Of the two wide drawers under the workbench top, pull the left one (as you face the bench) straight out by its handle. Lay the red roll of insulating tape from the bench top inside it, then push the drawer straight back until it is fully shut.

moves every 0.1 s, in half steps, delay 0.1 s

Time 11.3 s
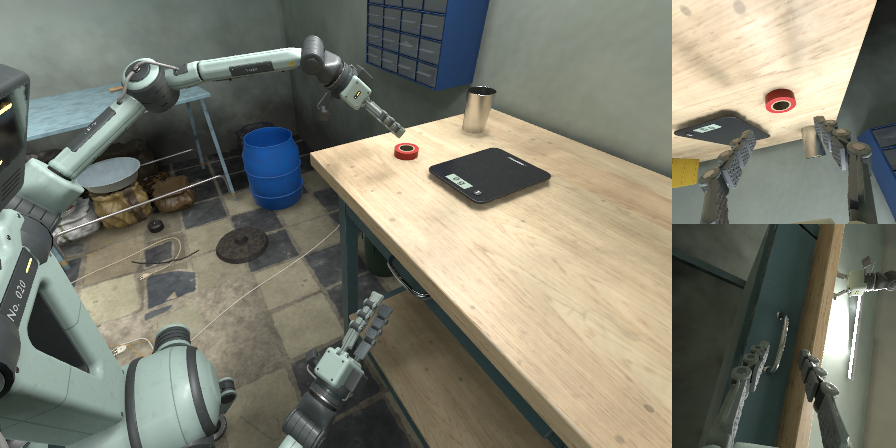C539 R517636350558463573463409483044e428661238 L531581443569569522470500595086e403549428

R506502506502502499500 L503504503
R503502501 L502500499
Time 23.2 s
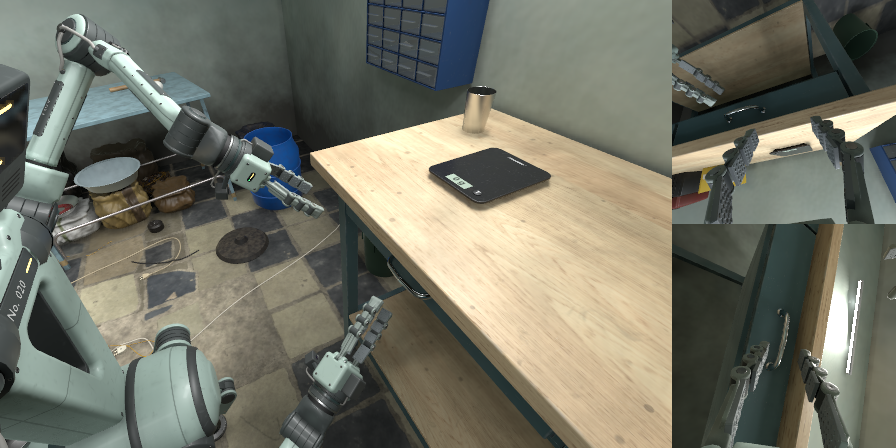C539 R516637348559462571463409482045e429660236 L484594386570568522470500596078e381530429

done
